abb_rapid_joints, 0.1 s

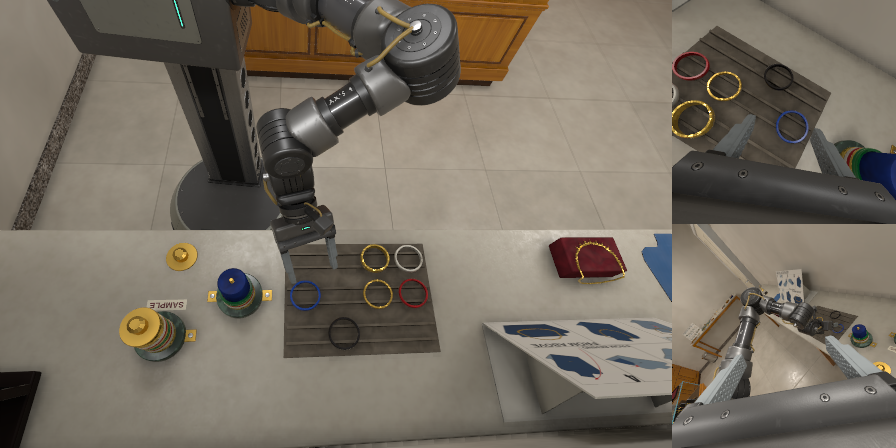R joints 116 20 -47 131 -66 2 -6, 329 63 515, 22 88 -42, 83 -39 -39, 110. L joints 108 44 -128 121 -68 -39 10, 552 380 89, 56 26 -79, 43 -90 0, 77. Torso joints 736. Base. Camera 790 377 765, -45 6 -89, -5 99 9
T_ROB_R: MoveAbsJ [115.8,19.8,-47.3,130.7,-65.9,1.5,-6.4], vmax, fine, tool0;
T_ROB_R: g_MoveTo 110.0;
T_ROB_L: MoveAbsJ [107.9,44.1,-127.6,121.0,-68.0,-38.9,9.7], vmax, fine, tool0;
T_ROB_L: g_MoveTo 77.3;
Set_torso [735.6];
Set_base [0.0,0.0,0.0];

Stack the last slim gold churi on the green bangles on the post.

T_ROB_R: MoveAbsJ [115.9,19.7,-47.3,130.5,-66.0,1.6,-6.4], vmax, fine, tool0;
T_ROB_L: MoveAbsJ [106.6,51.4,-125.7,114.3,-65.3,-37.2,0.6], vmax, fine, tool0;
Set_torso [734.6];
Set_base [-0.1,0.0,0.0];
